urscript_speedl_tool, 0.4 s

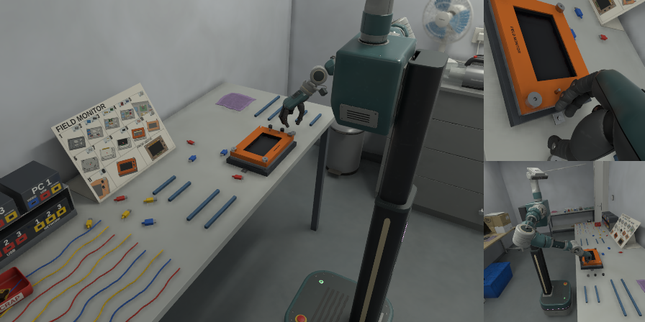R 198 825 1480, 0 100 0, -97 1 -22, 32, tips 15 24 124, 24 71 125, 6 71 125, -10 40 66, -22 39 60. Base. Camera 1715, -1 57 82, 100 2 0

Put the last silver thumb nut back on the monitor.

speedl(in_tool([-0.108, -0.056, 0.098, -0.01, 0.00, -0.55]), a=5)
rq_move(171)
set_thumb([0.000, 0.000, 0.000])
set_index([0.000, 0.000, 0.000])
set_middle([0.000, 0.000, 0.000])
set_ring([0.000, 0.000, 0.000])
set_little([0.000, 0.000, 0.000])
set_base([0.000, 0.000, 0.000])
